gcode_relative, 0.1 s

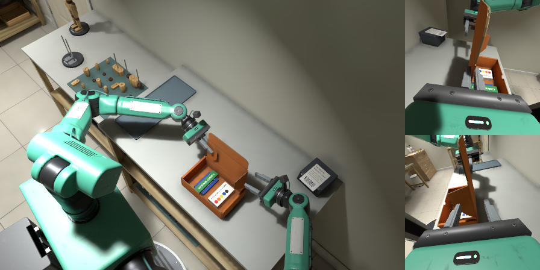R 610 -94 171, -15 92 -35, 99 16 -1, 55. L 575 116 168, 12 -93 -35, -99 -13 0, 7. Base. Camera 88 -427 1380, 35 43 -83, 78 -62 0

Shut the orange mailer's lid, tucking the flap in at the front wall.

T1 G91 G1 X9.6 Y2.6 Z18.5 A-2.8 B0.6 C0.2 S55.2
T2 G91 G1 X0.0 Y0.0 Z0.0 A0.0 B0.0 C0.0 S0.0
